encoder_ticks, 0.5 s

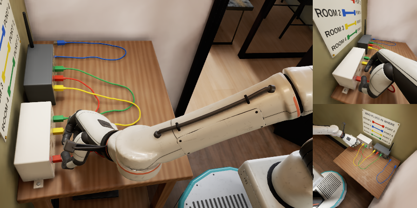R joints 3 21 104 -76 49 133, 734 -161 69, 54 -2 -84, -4 -100 0, 6, tips 25 47 155, 25 87 157, 9 62 105, -14 57 94, -30 56 86. Torso joints 374. Base. Camera 673 212 717, -25 -60 -76, -96 21 16
2077,2283,3233,1185,2602,3557,6,25,47,155,25,87,157,9,62,105,-14,57,94,-30,56,86,374,0,0,2048

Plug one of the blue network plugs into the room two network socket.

2178,2263,3257,1191,2609,3545,7,25,47,155,25,87,157,9,62,105,-15,57,93,-30,56,85,374,0,0,2048
